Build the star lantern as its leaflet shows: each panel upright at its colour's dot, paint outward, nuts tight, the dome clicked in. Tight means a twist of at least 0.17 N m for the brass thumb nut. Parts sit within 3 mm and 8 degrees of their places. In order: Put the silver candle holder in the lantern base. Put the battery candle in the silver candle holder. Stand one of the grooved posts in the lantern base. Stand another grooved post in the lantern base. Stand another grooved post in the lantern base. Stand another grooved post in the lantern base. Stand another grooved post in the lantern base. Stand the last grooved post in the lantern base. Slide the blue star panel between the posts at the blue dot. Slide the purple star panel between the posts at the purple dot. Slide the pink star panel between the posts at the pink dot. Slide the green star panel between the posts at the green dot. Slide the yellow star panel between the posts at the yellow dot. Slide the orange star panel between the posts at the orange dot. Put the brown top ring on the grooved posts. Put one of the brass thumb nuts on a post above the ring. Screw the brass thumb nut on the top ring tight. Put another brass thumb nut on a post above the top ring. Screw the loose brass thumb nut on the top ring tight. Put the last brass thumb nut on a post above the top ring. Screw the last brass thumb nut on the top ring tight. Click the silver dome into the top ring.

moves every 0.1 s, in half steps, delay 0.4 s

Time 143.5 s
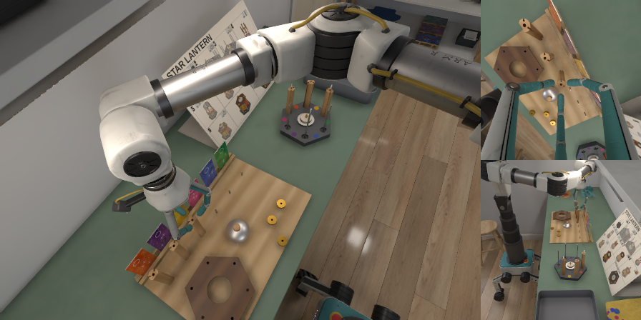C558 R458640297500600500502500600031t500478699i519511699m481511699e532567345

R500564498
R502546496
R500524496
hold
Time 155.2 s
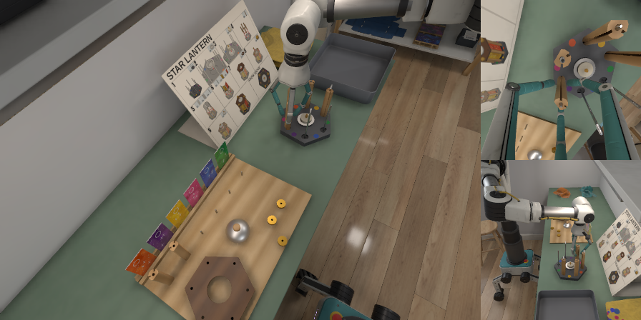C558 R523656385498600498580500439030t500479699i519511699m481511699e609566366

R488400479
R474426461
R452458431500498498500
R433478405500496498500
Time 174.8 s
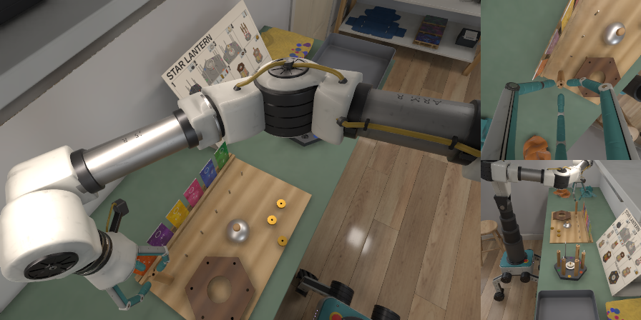C558 R439640267500600500585500448030t500479699i518510699m482511699e511571319

R500560498
R502574498
R502578498
R502564498
R502546498
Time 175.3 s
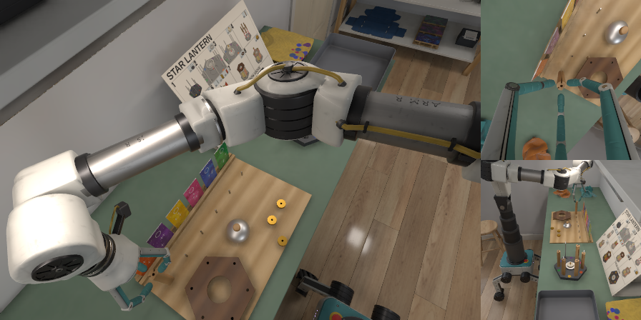C558 R439643267500600500585500448030t500479699i518510699m482511699e511572319

R500524498
hold
hold
hold
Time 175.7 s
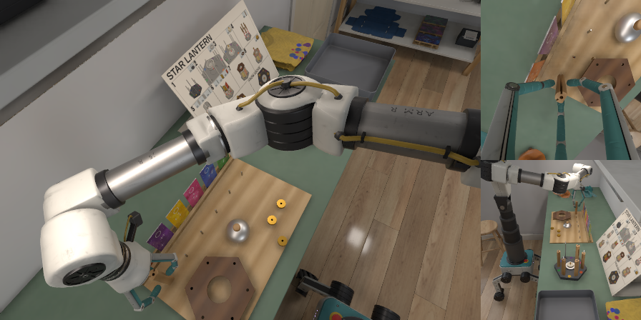C558 R439655267500600500585500448030t500479699i518510699m482511699e512578317

hold
Rt500503500i496498500m503498500
hold
Rt500503500i496498500m503498500
Rt500503500i496498500m503498500
Ri496498500m503498500
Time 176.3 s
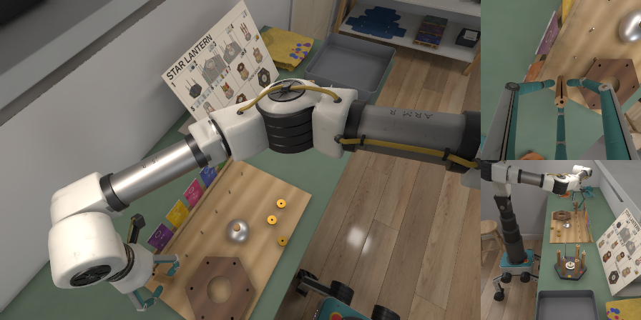C558 R439658267500600500585500448030t500479699i518510699m482511699e512580317

Rt500503501i500499500m503498500
Rt500502499i495497498m504498498
Rt500508497i487493495m512493496
Rt500513495i481490492m517490493
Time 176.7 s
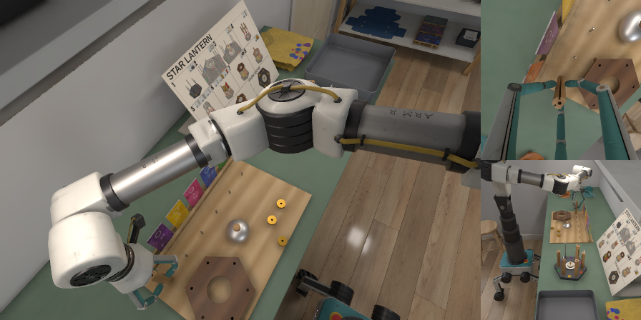C558 R439658267500600500585500448020t500483699i514508700m485508699e512580317

Rt500510497i486492495m513493495
R502492496m513493495
R502480496
R502454498
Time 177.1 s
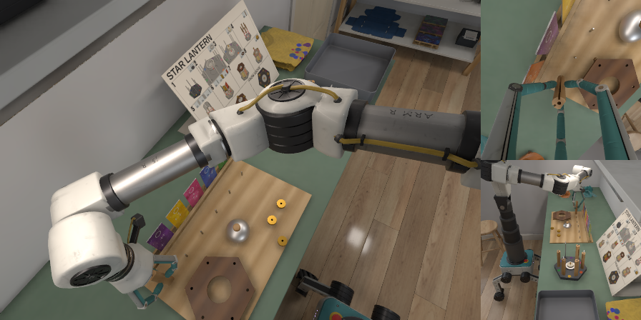C558 R439658267500600500585500448017t500484699i512507699m487507699e512580317

R504426500
R513396511500506500500
R528376527500516500500
R542366542500526500500
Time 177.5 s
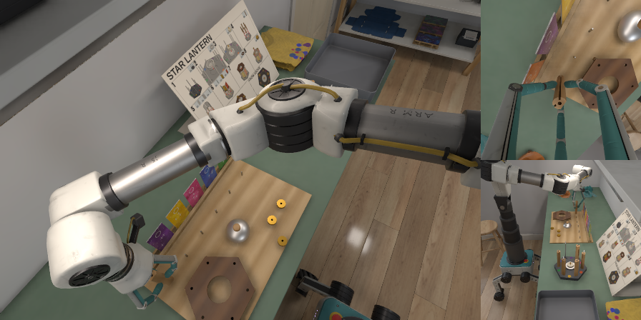C558 R439656267500600500585500448017t500484698i512507699m487507699e512579317

R555364555500532500500
R566380569500534498500t500510497i485491494m514492495
R581406582500536498500t500512496i483490493m516491493
R593438597500536498500t500513495i481489492m518490492
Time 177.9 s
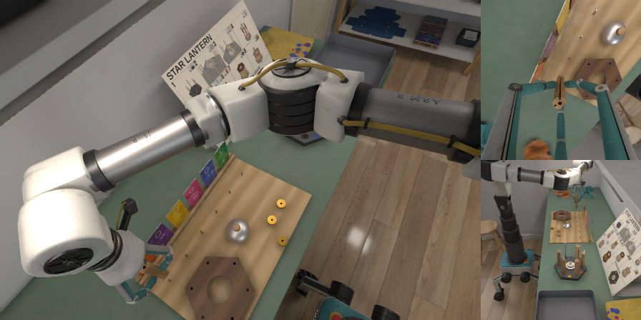C558 R441640269499600500583501444017t500484698i512507699m487507699e513573321

R602466608500536498500t500514495m519489492e603480600
R608484613500534498500i480488491e613482597
R610494615500534498500e624488592
R612498613500534498500t500511497i483490493m516491494e633498585
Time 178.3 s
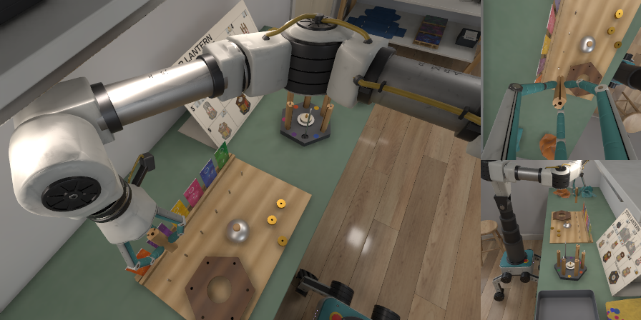C558 R452622281499600500570501429017t500485698i512507699m487507699e520564333

R612498615500534498500t500508498i486492495m513493496
R610498613500534498500
R610498615500534498500t500509497m513493495
R610498615500534498500i487492495
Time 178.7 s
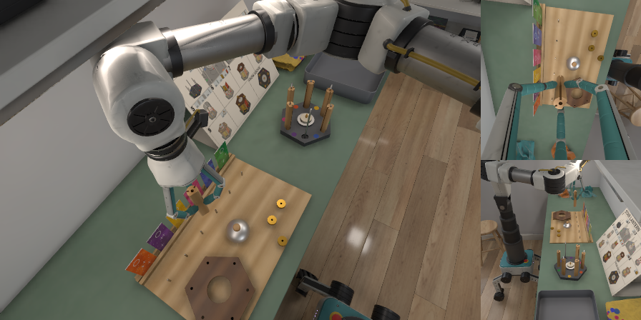C558 R469619301499600500555501416016t500485698i512507699m487507699e538561350

R610498615500534498500
R610496615500534498500
R610496613500534498500
R612498615500534498500
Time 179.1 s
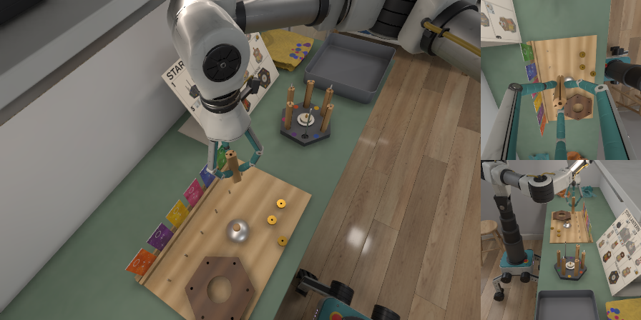C558 R487619320499600500538500407017t500484698i512507699m487507699e561561362

R612498615500534498500
R610498615500534498500
R610496615500534500500
R604496608502534500500
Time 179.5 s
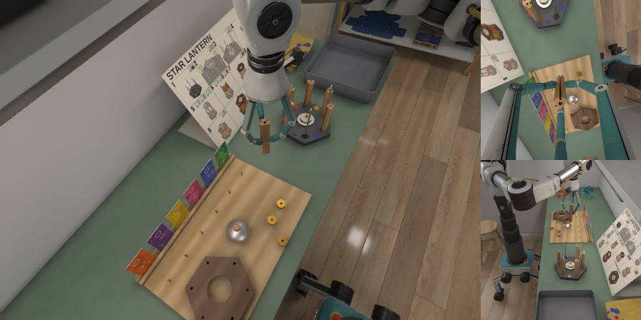C558 R505619340499600500519500402017t500484698i512507699m487507699e585561367

R595496597502530498500
R577498578502524498500
R555498557502518498500
R533498533
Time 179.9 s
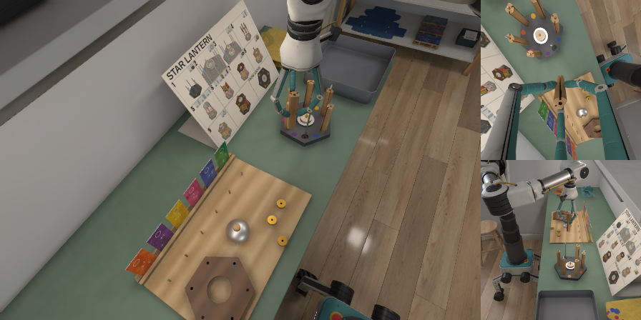C558 R522619359500600499500499400017t500484698i512507699m487507699e607560366

R517498516
hold
hold
R500498496500500500500
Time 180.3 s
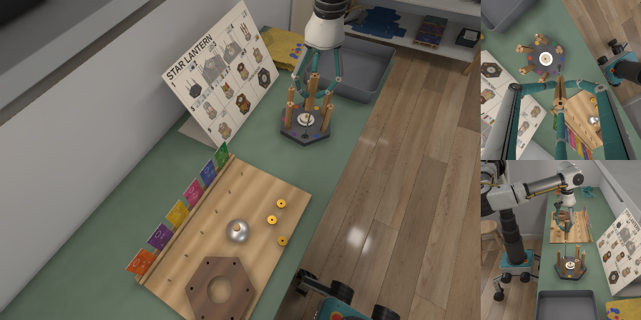C558 R534619372500600500486500401017t500484698i512507699m487507699e621558363

hold
hold
hold
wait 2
R502500496498502502500i486493495m513492495
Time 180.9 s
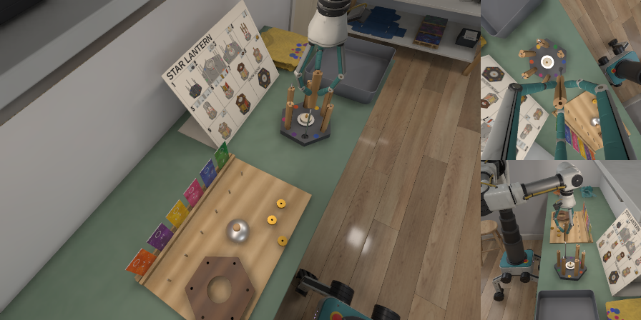C558 R536619374500600500485500401017t500484698i512507699m487507699e623558363

R504502496497502506500
R504504496
R504506496
R502506496
R500504498
R500504498
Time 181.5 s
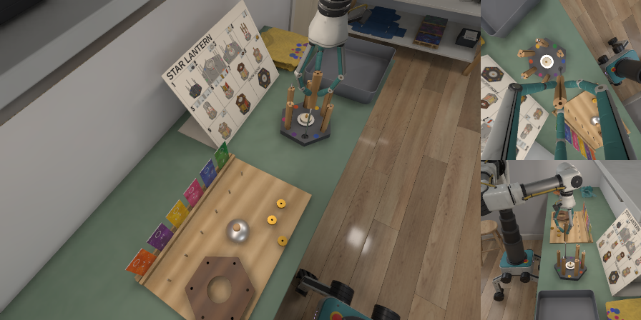C558 R536620374499600499484499401017t500484698i512507699m487507699e624558363

R500504498
R500504496
R500504496
hold
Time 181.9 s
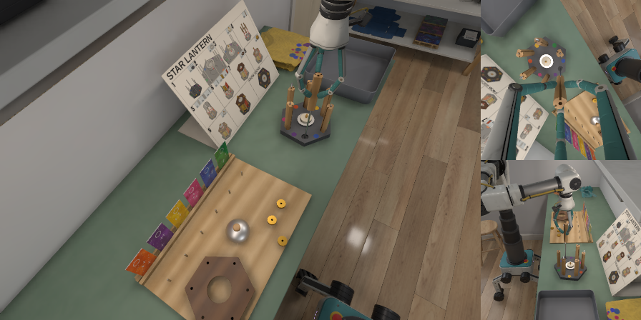C558 R536621374498600499484499401017t500484698i512507699m487507699e625558362

hold
hold
R500510498
R500528498
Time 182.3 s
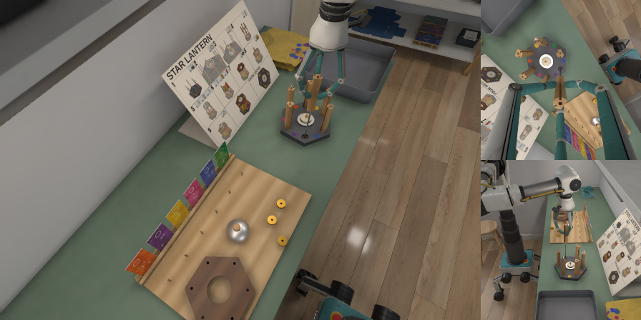C558 R536622374498600499484499401017t500484698i512507699m487507699e625558362

R500560498
R502586496
R502608496i486491494m515492494
R502614498i487491495m514493495
R500602496
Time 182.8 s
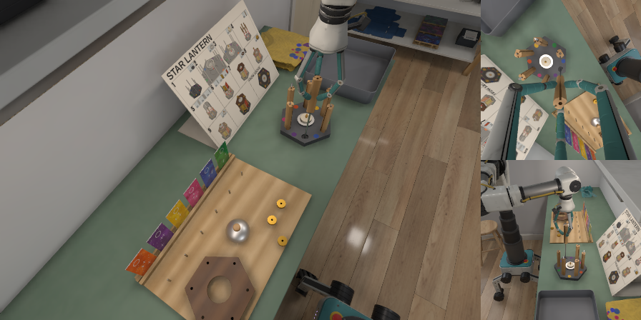C558 R536624374498600499484499401017t500484698i512507699m487507699e625558362

R502586496i485491494m514492494
R500562496t500510497i484491493m515491493
R500542496e496502502
R500524496
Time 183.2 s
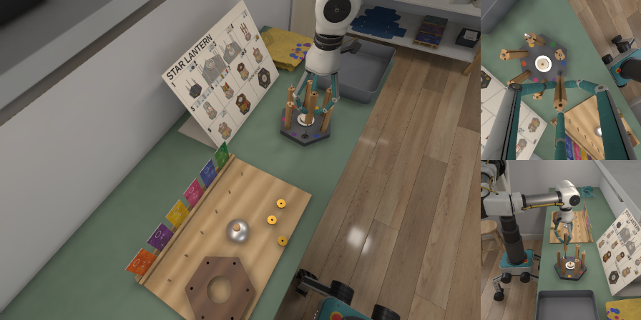C558 R536640374498600499484498401017t500484698i512507699m487507699e625560362

R500510498
R500504496
R501500494
hold
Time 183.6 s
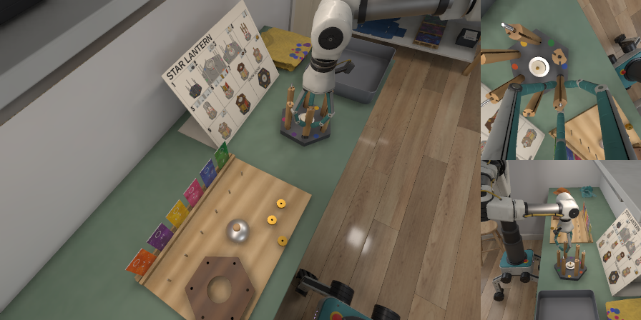C558 R536653374498600499484498401017t500484698i512507699m487507698e624563362

hold
R502498498
R504498500
Rt500509498i487492495m513494495
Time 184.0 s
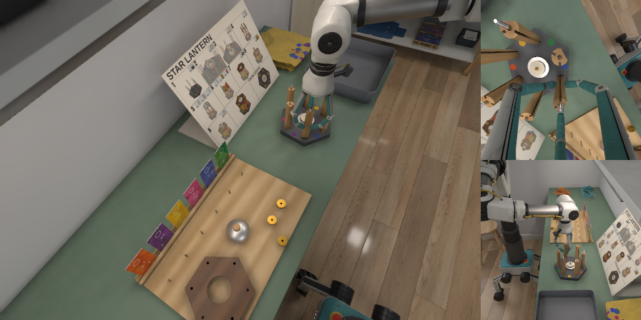C558 R536654374498600499484499401017t500484698i512507699m487507698e624562362

hold
R500496500
R496498500
hold
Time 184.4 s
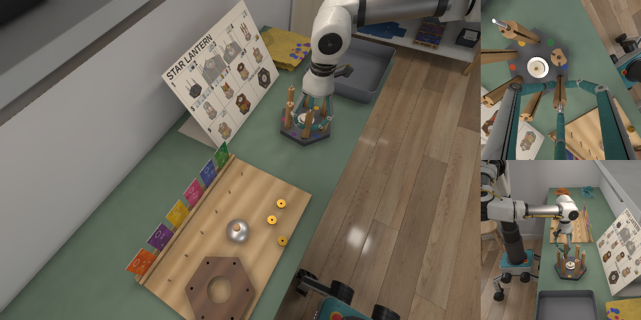C558 R536655374498600499484499401017t500484698i512507699m487507698e624562362

hold
hold
R500500496t500509497i485491494m513491495
R502504496
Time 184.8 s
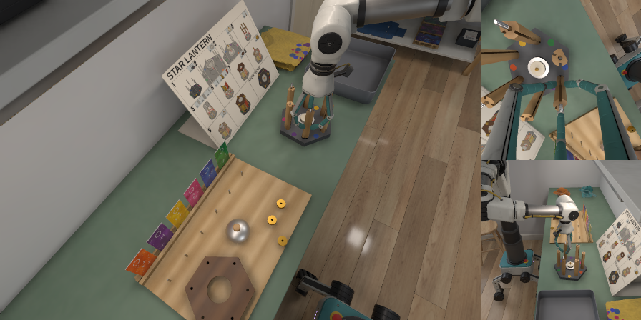C558 R536655374498600499484498401017t500485699i512507699m487508698e624562362

R502506496t500510496i483490493m515490494
Rt500511496
Rm516491494
R500500496
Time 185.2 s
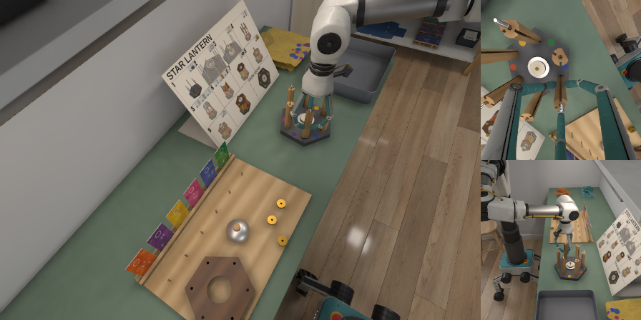C558 R536655374498600499484499401017t500485698i513507699m487507698e624562362

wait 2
R500496498t500513496i481488491m519489492
R500494498i480488491
hold
R500496496i481488492
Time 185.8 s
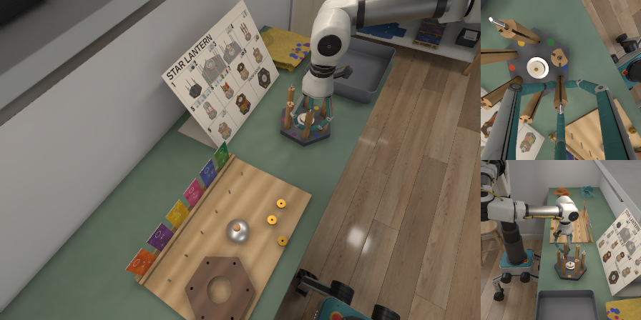C558 R536656374498600499484499401017t500485698i512507699m487507698e624563362

R503498494
hold
R503498494
hold
R502498500
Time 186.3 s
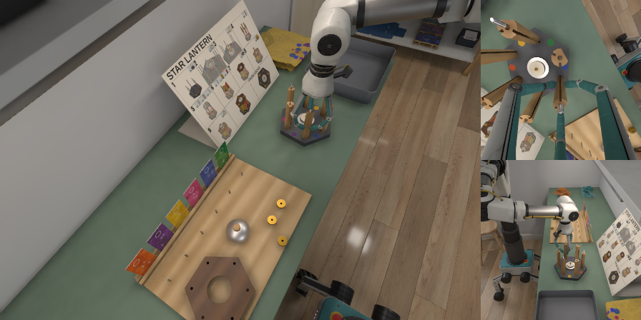C558 R536655374498600499484498401016t500485698i512507699m487507698e624563362

R500498502t500511497i484490494m517492494
R500498504t500509498i488492495m514494495
Ri487492495
R498498498m513492495
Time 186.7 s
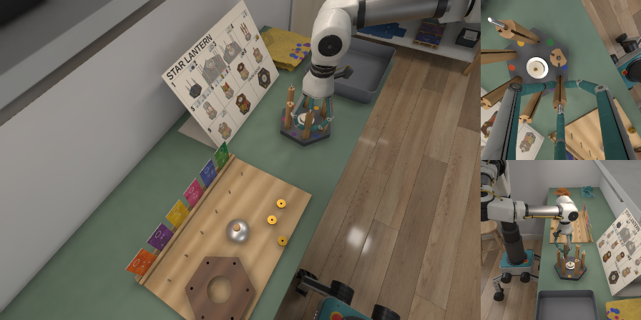C558 R536656373498600499484499401016t500484698i512506699m487507698e624562362

R497498494t500509497i484489493m515490494
R495498493t500511496i482488492m517489493
Rt500512496i481488492m518489493
R500498496
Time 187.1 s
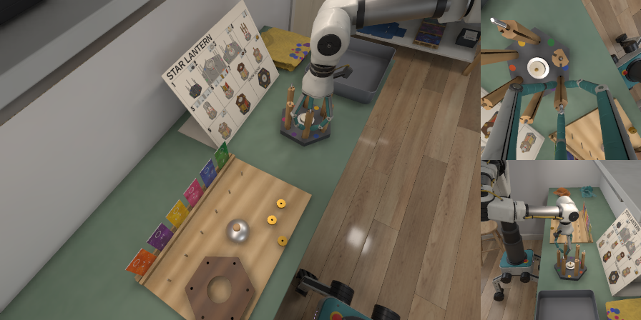C558 R536656374498600499484498401017t500485698i513507699m487508699e624563362

R502500498t500514495i479489491
R504504498
R502506498
Rm519489492
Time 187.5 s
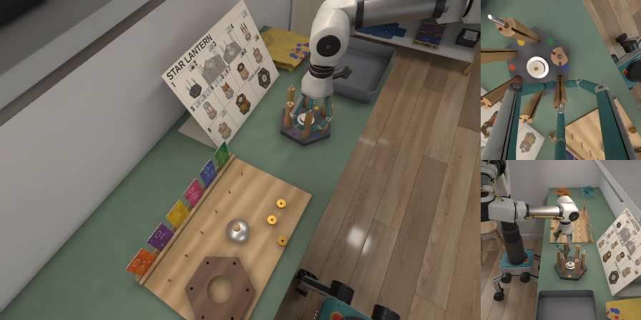C558 R536656374498600499484499401016t500484698i513506699m488507698e623563363

hold
Rt500508498i486491495m513493495
hold
hold
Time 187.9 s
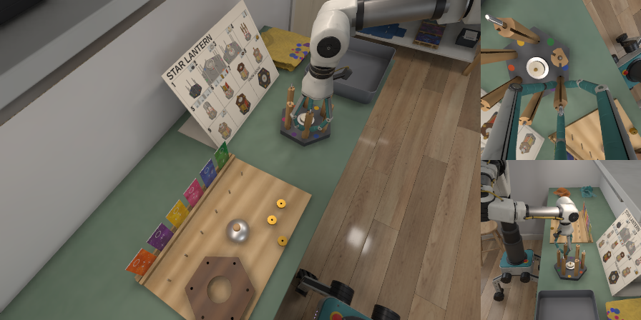C558 R536657374498600499484498401016t500485698i512507699m487507699e624563362

Rt500505499i493496498m506496498
Rt500501500i500501500m500500501
Rt500499500i500501500m499501500
Rt500499499i501501499m499501499
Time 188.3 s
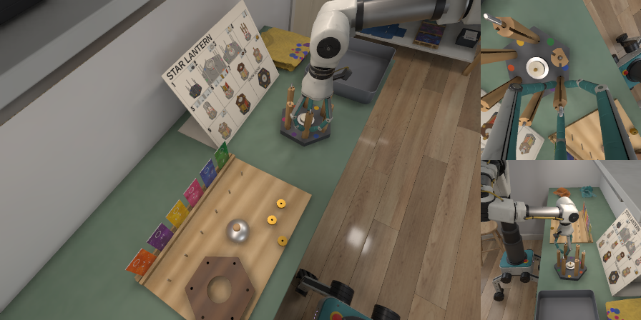C558 R536657374498600499484498401017t500484699i513507699m487507699e623563362

Rt500498499i501501499m499501499
Rt500497500i502501500m498501500
Ri502501500m498501500
Ri504502501m497501501
Rt500499501
Rt500499501i502501500m498501500
R500490496t500499501
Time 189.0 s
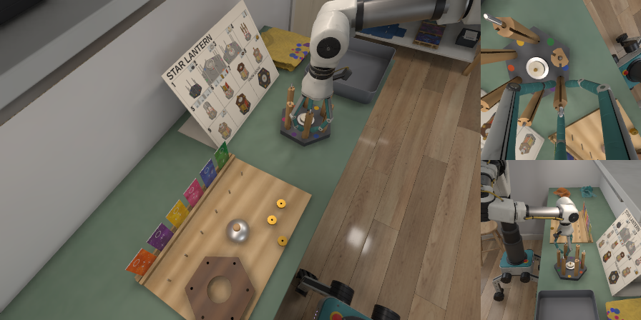C558 R536657374498600499484499401024t500481698i515509699m484509699e624563363

R500480496t500499500
R500454496
R500424498500500498500
R500396498
R498380496502500496500
